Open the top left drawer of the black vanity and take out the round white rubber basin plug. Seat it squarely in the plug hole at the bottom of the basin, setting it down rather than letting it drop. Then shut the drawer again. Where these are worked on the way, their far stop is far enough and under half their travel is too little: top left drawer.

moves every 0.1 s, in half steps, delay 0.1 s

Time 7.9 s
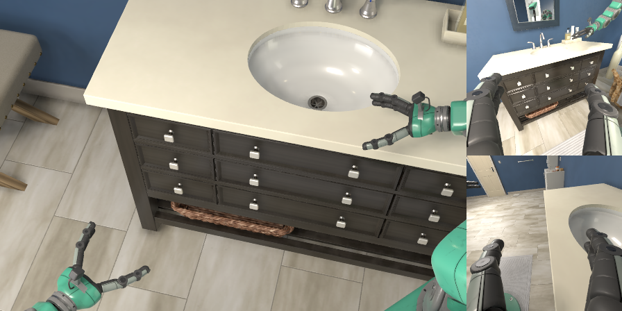C556 R575813486409535523526505596126t500425646i512574647m488574647e650731444 L429812402556516581580516442126t500575645i512426647m488426647e420755314

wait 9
L500502503t500499500i500501500m500501500
L502512517496498493500t500494500i500506500m500506500
L506522534495494485500t500488500i500512500m500512500
L509534553493492477500t500488500i500512500m500512500
L508542564491490471500t500490500i500511500m500511500
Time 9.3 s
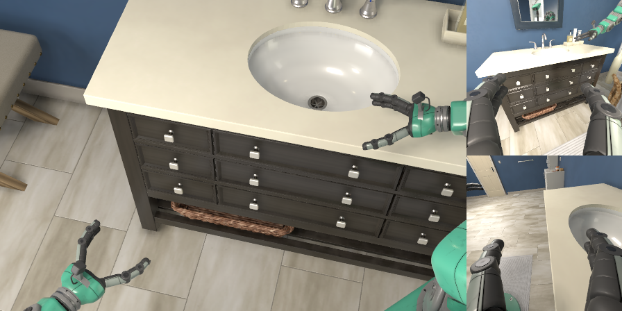C556 R575813486409535523526505596126t500425646i512574647m488574647e650731444 L430816407555513583582508444114t500567646i512435647m488435647e419758317

L510548573489488469500t500493500i500511500m500511500
L510550576491486468500t500495500i500511500m500511500
L509550574490486467500t500495500i500511500m500511500
L509548574488488468500t500494500i500511498m500511498
L510548576489488469500t500493499i500511493m500511493
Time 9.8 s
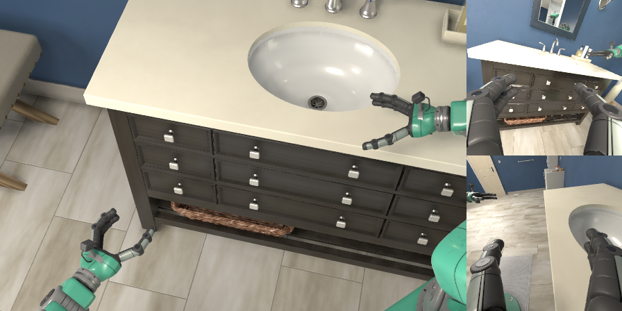C556 R575813486409535523526505596126t500425646i512574647m488574647e650731444 L432829428549505587585477453088t500556646i512451647m488451647e415773332

L510548573489486469500t500492499i500512488m500512488
L510548573489486469500t500491498i500512486m500512486
L510548576488486468500t500491495i500510490m500510490
L510550576488486468500t500491492i500504495m500504495
L510548573489486469500t500490488i500502498m500502498
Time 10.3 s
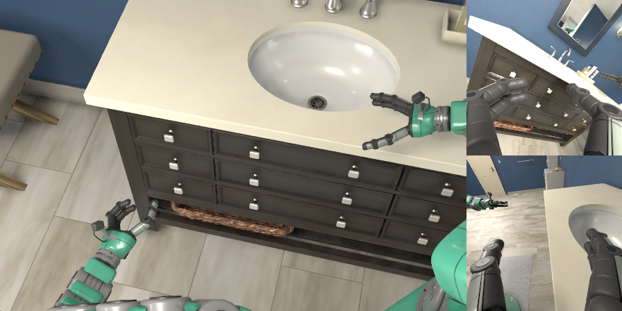C556 R575813486409535523526505596126t500425646i512574647m488574647e650731444 L435842449540501592578447467056t500543643i512470632m488470632e416788349

L512546575489488469500t500489490
L512548575488488468500t500491499i500505499m500505499
L512548575490486467500t500504504i500501500m500501500
L510546576491486468500t500502500
L510546576489486469500t500499494
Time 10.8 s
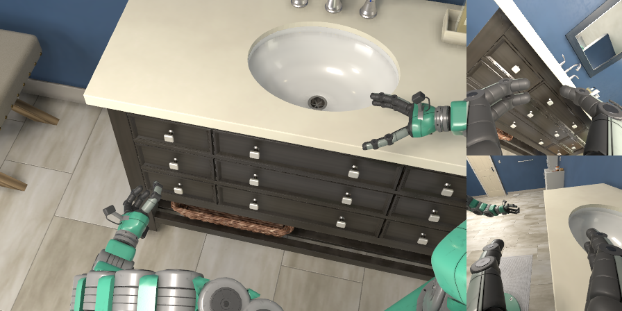C556 R575813486409535523526505596126t500425646i512574647m488574647e650731444 L437856470529499596561423481044t500534636i512472630m488472630e422800370

L510548576488486468500
L510546576490486467500t500497497i500502499m500502499
L512546577491486468500t500494499i500506498m500506498
L510548576489486469500t500499500i500499500m500499500
L509546574488486468500
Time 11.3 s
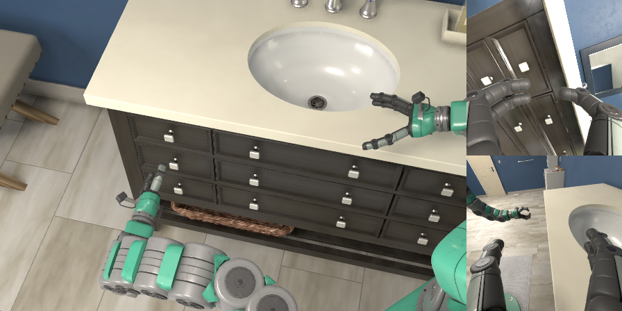C556 R575813486409535523526505596126t500425646i512574647m488574647e650731444 L440869491519501598536407494037t500529630i512475629m488475629e434811392

L510544576488486468500
L510546573489486469500
L510538563491488474500
L507530554493490477500
L504522541496490483500
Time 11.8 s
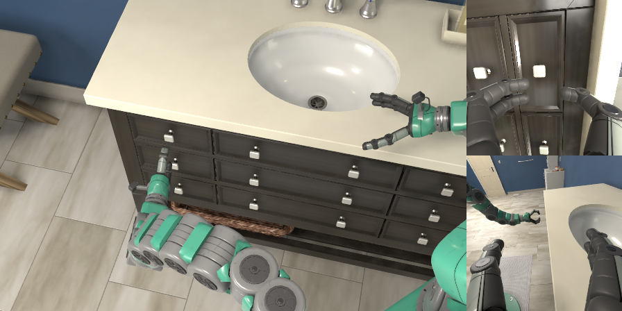C556 R575813486409535523526505596126t500425646i512574647m488574647e650731444 L442881509510507599509401506041t500530630i512471630m488471630e447820412

L506516529495494488500
L500508516498496494500
L500502506
hold
hold
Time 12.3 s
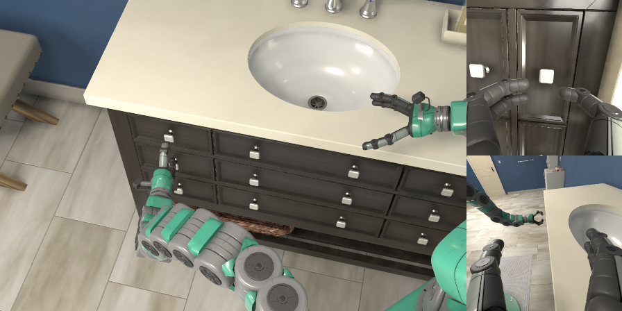C556 R575813486409535523526505596126t500425646i512574647m488574647e650731444 L443885515507508599501400508042t500530630i512471630m488471630e453823419

L501500523
L502502546
L504502560
L504502560t500497499i500502500m500502500
L505502551t500495499i500505500m500505500
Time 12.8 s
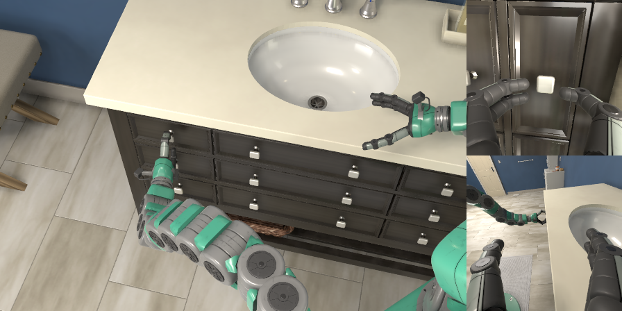C556 R575813486409535523526505596126t500425646i512574647m488574647e650731444 L443885525507508599501400508042t500530630i512471630m488471630e456826424

L502500538t500495500
L501502520i500505500m500505500
Lt500498501i500505501m500505501
Li500505500m500505500
L501500504t500498501i500505500m500505500
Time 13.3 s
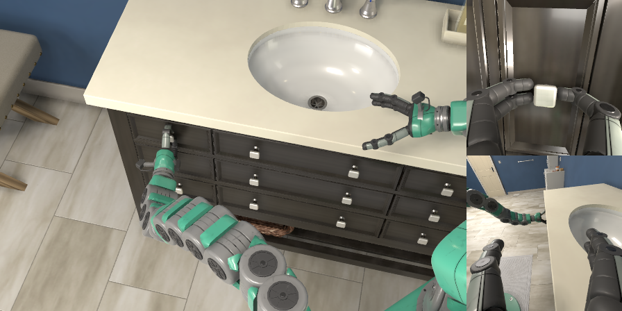C556 R575813486409535523526505596126t500425646i512574647m488574647e650731444 L444885531507508599501400508029t500524629i512478631m488478630e460829429

Lt500497501i500505500m500505500
Lt500497501i500505500m500505500
Lt500497501i500499500m500505501
Lt500502501
Lt500498499i500504498m500501499
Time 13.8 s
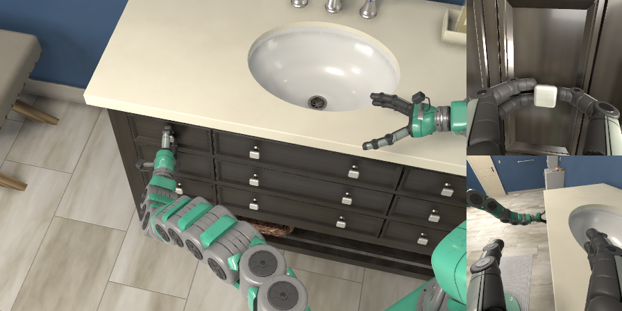C556 R576813486409535523526505596126t500425646i512574647m488574647e650732444 L444885531507508599501400508023t500522629i512481631m488484631e460829429

L502498506t500492496i500509496m500506497
Lt500486493i500513494m500510494
Lt500486494i500513494m500511495
Lt500487495i500514493
Li500514493m500508497
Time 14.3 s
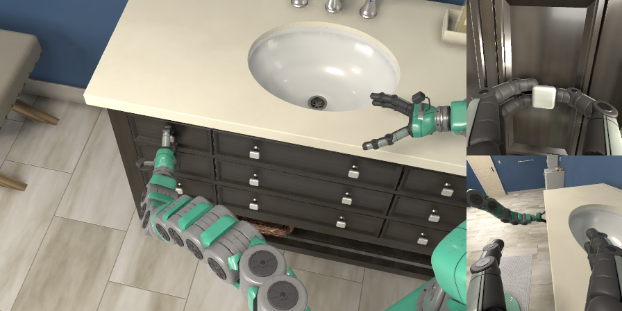C556 R576813486409535523526505596126t500425646i512574647m488574647e650732444 L444885532507508599500400508013t500517626i512485630m488489627e460829430

L502504499t500489496m500508497
L502504499t500488496i500513493m500509497
R497500500t500503500i500498500m500498500
R476502497498502494500t500508500i500492500m500492500 L501504492
R451506495495502488500t500512500i500488500m500488500 L497504484t500487495i500513493m500510497
R424508492496502483500t500511500i500489500m500489500 L495504476
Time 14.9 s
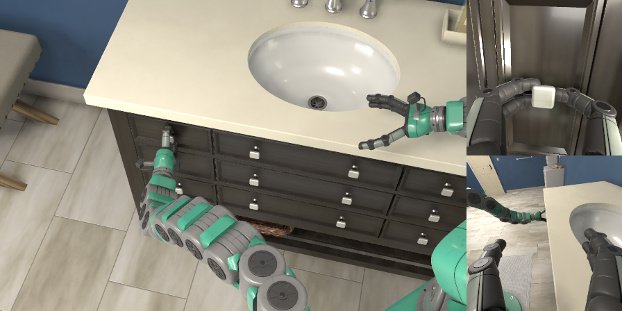C556 R572814485410538523527505596120t500431646i512568647m488568647e648731444 L444885531507507599500400507011t500516627i512487632m488490628e460829429

R407508491494504478500t500508499i500490499m500490499e419474486 L493504464t500486493i500514491m500511495
R401508490493504477500t500506500i500489500m500489500e410472485 L487504442i500515491m500511495
R401510490493506477500t500505500i500489500m500489500e411476489 L483504425
R403510489493506477500t500506500i500488500m500488500e410478491 L479504415
R407510488494504478500t500507500i500489500m500489500e388472486 L476504412
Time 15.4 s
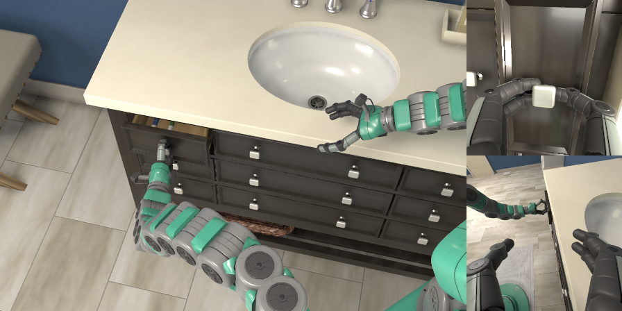C556 R546817483421556523531506595091t500443646i512551647m488551647e627725441 L441885518507507599501400507010t500516628i512487632m488491629e454826422

R407510491494504478500t500508500i500489500m500489500e364470480 L477504406
R406510492496506477500t500508500i500488500m500488500e360474476 L477502406
R400508491496506477500t500509500i500488500m500488500 L476502402
R397510488493506477500t500509500i500488500m500488500 L475502398e438484411
R394510491493506477500t500509500i500488500m500488500e345498452 L475504395t500485492m500511495
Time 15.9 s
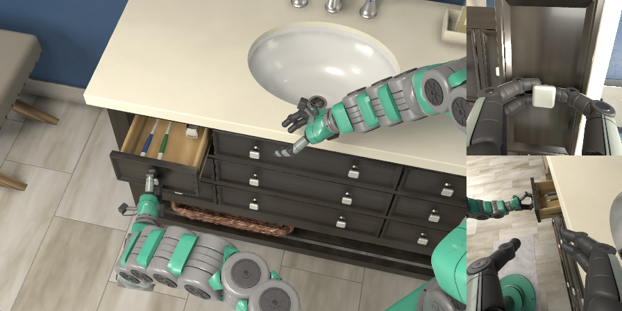C556 R520820480435573521535504593062t500454646i512534647m488534647e591718435 L434885492507507599501400507009t500516628i512488632m488491629e440822402

R391510491493504477500t500509500i500495500m500495500e356510453 L474502393
R390512492495504476500t500512500i500494500m500494500e363522455 L475502395
R393514490495506476500t500512500e374532458 L475502395
R400512491494506478500t500503499i500498499m500498499e393538468 L477502401
R413512491494504481500t500508498i500492498m500492498 L479502412
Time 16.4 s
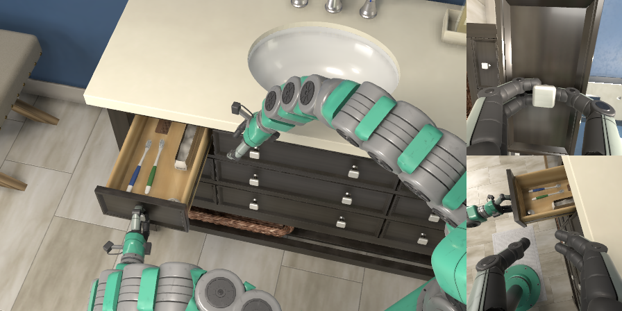C556 R491823477455587518540501592037t500470646i512524647m488524647e550722422 L427885464507507599500400507009t500516628i512488632m488491629e426820375

R431510494495504485500t500504500i500499500m500499500 L484502427
R451510495495502488500t500506499i500497499m500497499 L488502447
R469510498496502493500t500499501i500503501m500503501 L493502464
R487506503t500501501 L498502483
L500502494
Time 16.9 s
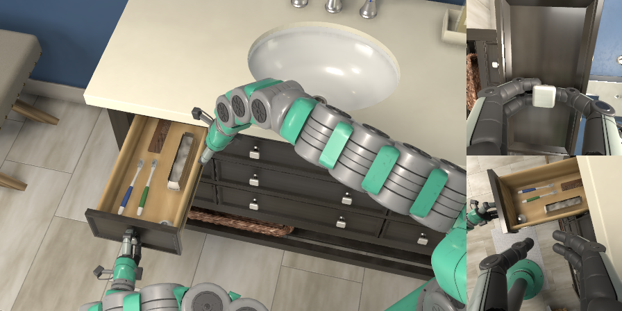C556 R475826475466593516543500590030t500474645i512522646m488522646e534732418 L423885449507507599501400507009t500516628i512488632m488491629e419821358

Rt500501500
hold
hold
R492508499500492500500t500499500i500502500m500502500
R482516497500484497500t500493500i500507500m500507500
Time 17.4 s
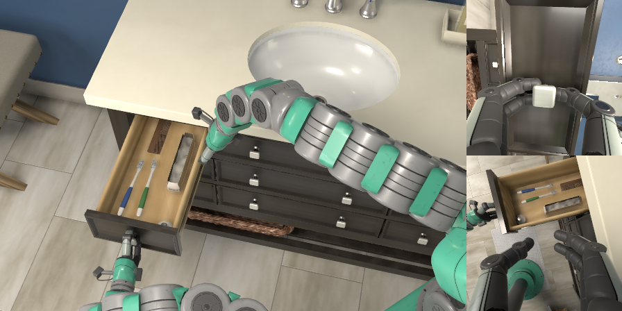C556 R476826475466593516542500591031t500475646i512523647m488523647e534732419 L423885449507507599501400507009t500516628i512488632m488491629e419821357

R472526495500476497500t500488500i500513500m500513500
R464532495502470499500t500484500i500516500m500516500
R459536493502466499500t500482500i500518500m500518500
R459536493502466496500t500481500i500519500m500519500
R459536493502466496500t500481500i500519500m500519500
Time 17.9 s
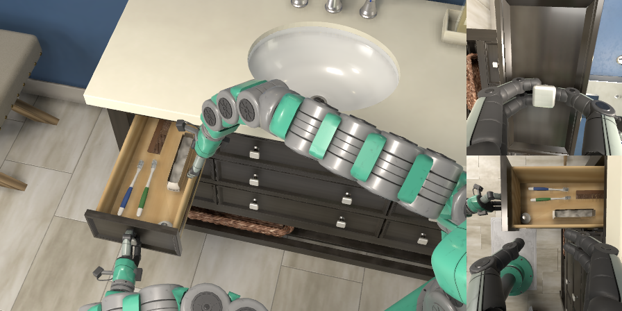C556 R466834473466594508517498599068t500456646i512542647m488542647e530738426 L423885449507507599501400507009t500516628i512488632m488491629e419821357

R458536494502464499500t500482500i500519500m500519500
R459536496502466499500t500484500i500517500m500517500
R459538496500466497500i500511499m500511499
R461540494500464497500t500494499i500506499m500506499
R461540494500464497500
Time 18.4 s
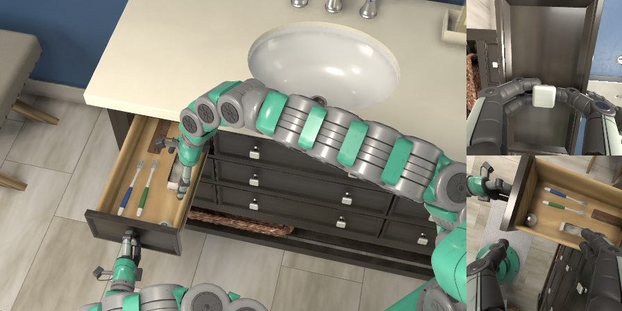C556 R455844471469595498484497599117t500432646i512566647m488566647e525750438 L423885449507507599501400507009t500516628i512488632m488491629e419821357

R459538496500466500500
R462542496500466500500
R458554494502468499500e466568540
R448562492502470499500e449568526
R452566491500474497500e450574519
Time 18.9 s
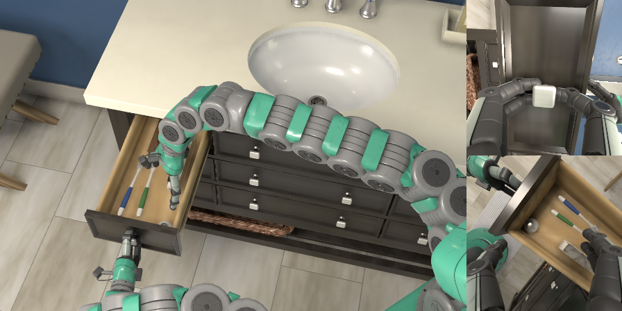C556 R444857469473596489453497588119t500431645i512568646m488568646e518767452 L423885449507507599501400507009t500516628i512488632m488491629e419821357

R461560492502478499500
R472548495502482499500
R480532496502488499500
R489516499501494502500 L503502500
hold
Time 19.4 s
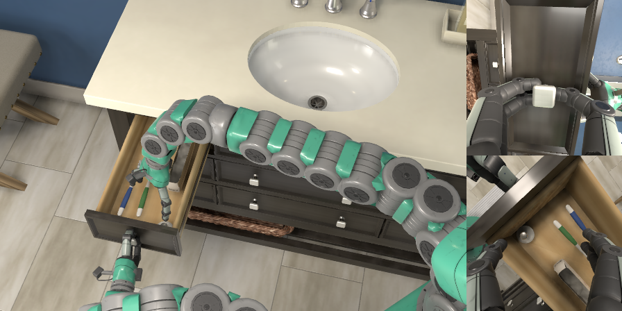C556 R435870468477596486438497579120t500431645i512568646m488568646e508786456 L423885449507507599501400507009t500516628i512488632m488491629e419821357

hold
R500502500
R499504498t500498500i500502500m500502500
R496518498500496500500t500494500i500506500m500506500
R493534498500494500500
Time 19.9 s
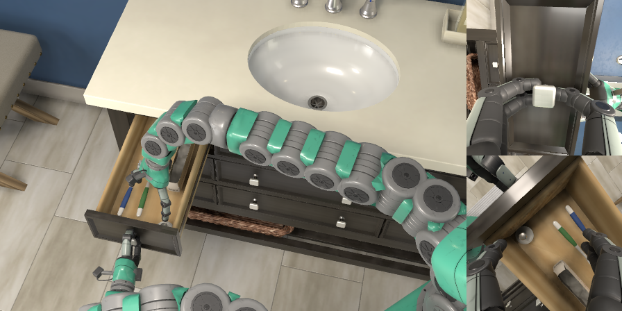C556 R435871468477596486438497578122t500430645i512569646m488569646e508787456 L423885449507507599501400507009t500516628i512488632m488491629e419821357

R493542498500494500500
R495540497500494500500
R497538497
R500538497
R500532500
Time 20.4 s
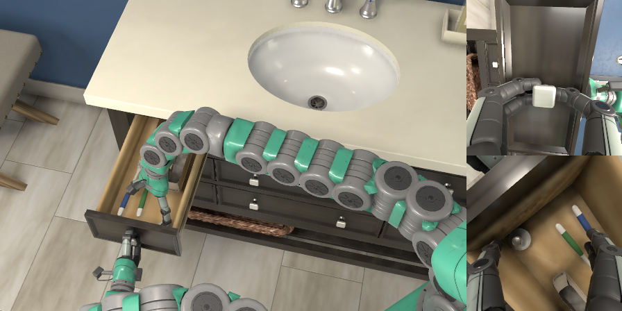C556 R434882467478596484434497575126t500425645i512574646m488574646e506797457 L423885449507507599501400507009t500516628i512488632m488491629e419821357

R498524501
R500520500
R500518500
R500510500
R500502500
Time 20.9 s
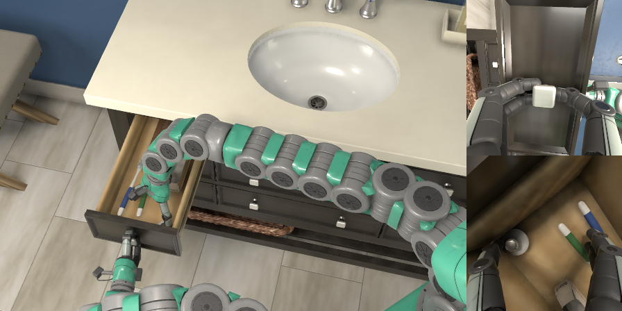C556 R434889467478596484434497575126t500425645i512574646m488574646e506802457 L423885449507507599501400507009t500516628i512488632m488491629e419821357

Rt500504500i500497500m500497500
Rt500509500i500491500m500491500
Rt500513500i500488500m500488500
Rt500511500i500488500m500488500
Rt500509500i500489500m500489500
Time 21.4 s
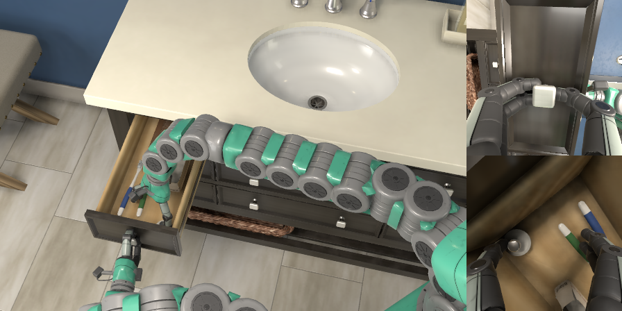C556 R434889467478596484434497575111t500435645i512563647m488563647e506802457 L423885449507507599501400507009t500516628i512488632m488491629e419821357

Rt500506500i500488500m500488500
Rt500505500i500488500m500488500
Rt500506500i500488500m500488500
Rt500507500i500488500m500488500
Rt500508500i500488500m500488500
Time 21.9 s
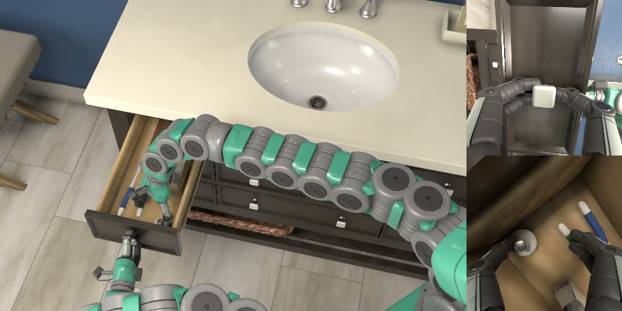C556 R434889467478596484434497575084t500445645i512546647m488546647e506802457 L423885449507507599501400507009t500516628i512488632m488491629e419821357

Rt500509500i500488500m500488500
Rt500510500i500488500m500488500
Rt500510500i500495500m500495500
Rt500509500i500495500m500495500
Rt500511500
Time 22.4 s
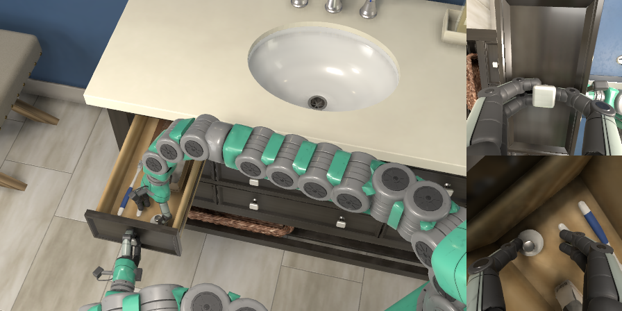C556 R434889467478596484434497575058t500457646i512532647m488532647e506802457 L423885449507507599501400507009t500516628i512488632m488491629e419821357

Rt500502500
Rt500510498i500490498m500490498
Rt500518495i500484496m500484496
Rt500522494i500483495m500483495
Rt500499501i500506501m500506501
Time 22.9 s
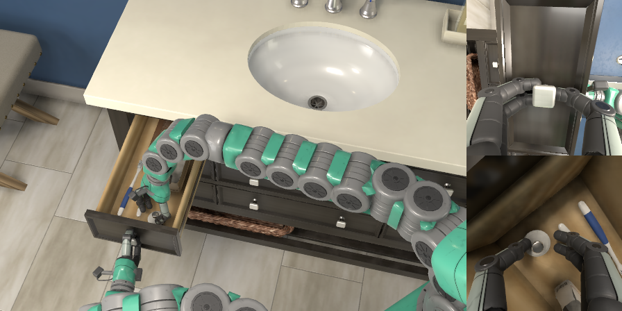C556 R434889467478596484434497575027t500475643i512520644m488520644e506802457 L423885449507507599501400507009t500516628i512488632m488491629e419821357

Ri500512503m500512503
Rt500487504m500514503
Rt500495502m500506501
hold
Rt500501500
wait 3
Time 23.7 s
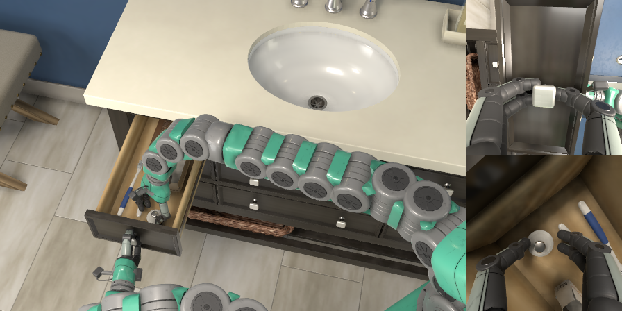C556 R434889467478596484434497575041t500470645i512529647m488529646e506802457 L423885449507507599501400507009t500516628i512488632m488491629e419821357

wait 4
R504500499t500505500i500495500m500496500
R510502496
R513502497t500505500i500495500m500495500
R510502496t500505500i500495500m500496500
R506502498t500505500i500495500m500496500
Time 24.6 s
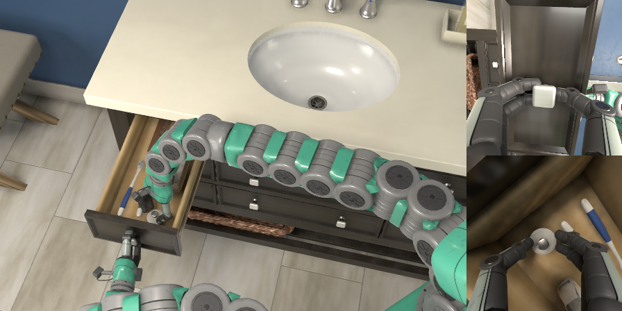C556 R436889467478596485434497575032t500475645i512524647m488525646e507800457 L423885449507507599501400507009t500516628i512488632m488491629e419821357

Rt500505500i500495500m500496500
Rt500505500i500495500m500496500
Rt500505500i500495500m500496500
Rt500505500i500495500m500496500
Rt500505500i500495500m500496500
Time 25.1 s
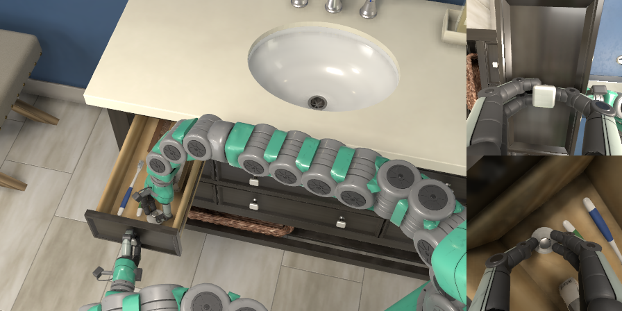C556 R436889466478596484434497575018t500482645i512517647m488519646e508799457 L423885449507507599501400507009t500516628i512488632m488491629e419821357

Rt500505500i500495500m500496500
Rt500502500i500495500m500496500
Rt500504498i500497499m500497499
Rt500514493i500490495m500490496
Rt500523488i500484492m500484493
Rt500524487i500482491m500482492
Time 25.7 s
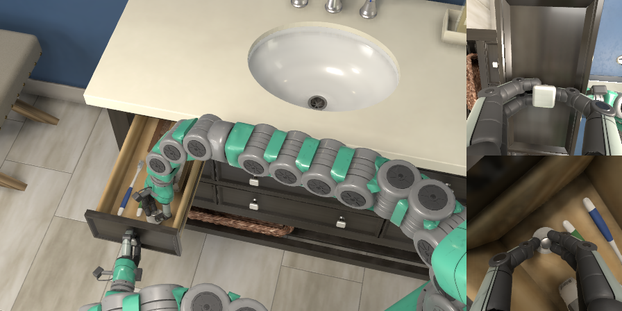C556 R436889466478596484434497575011t500486645i512512647m488516646e507800457 L423885449507507599501400507009t500516628i512488632m488491629e419821357

Ri500483492
R500492500m500482492
R500480500
R500462500
R501444502
